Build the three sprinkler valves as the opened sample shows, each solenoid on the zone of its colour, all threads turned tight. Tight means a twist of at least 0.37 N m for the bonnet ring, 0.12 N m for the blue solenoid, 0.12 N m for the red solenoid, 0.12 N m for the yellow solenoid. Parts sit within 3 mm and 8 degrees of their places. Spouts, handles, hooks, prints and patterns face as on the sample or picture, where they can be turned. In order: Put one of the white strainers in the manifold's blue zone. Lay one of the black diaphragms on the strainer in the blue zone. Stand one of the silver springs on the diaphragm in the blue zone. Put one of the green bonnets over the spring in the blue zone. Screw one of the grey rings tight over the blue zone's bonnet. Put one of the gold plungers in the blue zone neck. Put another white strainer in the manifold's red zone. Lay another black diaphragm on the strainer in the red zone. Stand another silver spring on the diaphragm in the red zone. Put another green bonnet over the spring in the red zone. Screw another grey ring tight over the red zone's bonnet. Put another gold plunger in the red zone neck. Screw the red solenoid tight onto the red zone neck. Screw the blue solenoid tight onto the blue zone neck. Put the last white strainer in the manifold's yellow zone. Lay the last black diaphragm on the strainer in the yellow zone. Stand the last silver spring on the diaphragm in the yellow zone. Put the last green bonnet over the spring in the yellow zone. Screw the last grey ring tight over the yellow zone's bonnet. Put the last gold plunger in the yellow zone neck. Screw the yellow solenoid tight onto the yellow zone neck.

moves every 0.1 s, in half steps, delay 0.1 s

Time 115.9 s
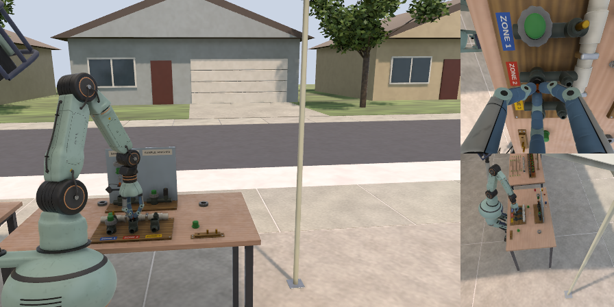C514 R396651607500600500544500590005t500490646i510506646m492505647e367516567

R503512500
R496510498i497499499m502496499
R491508494
R495506496
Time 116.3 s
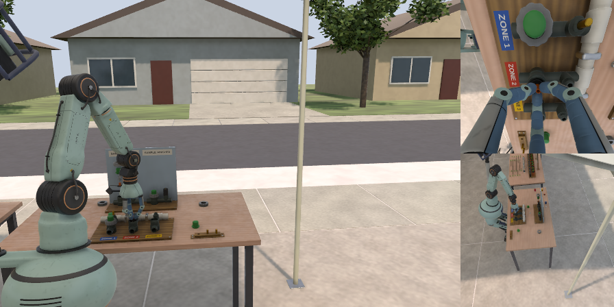C514 R395653607500600500545500590006t500490646i511506646m491504647e367517569

R501506502
R505504504i496497498m505498498
hold
R501500502
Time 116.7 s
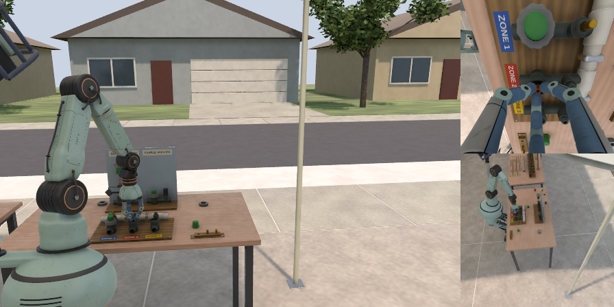C514 R396654607500600500545500590007t500490646i511507647m490504647e368517570

hold
hold
hold
Rt500503498i497496498m505499497
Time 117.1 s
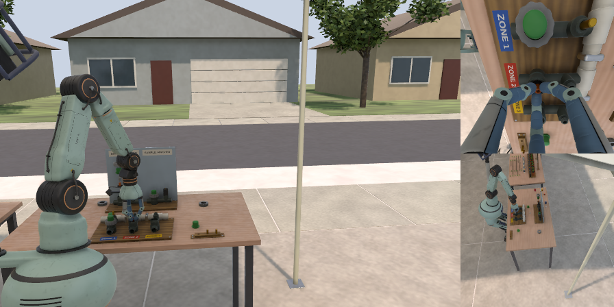C514 R396654607500600500545500590007t500490646i511507647m490504647e368517570

hold
hold
Rt500502499i498499499m502499499
Rt500500501i499501500m499499501
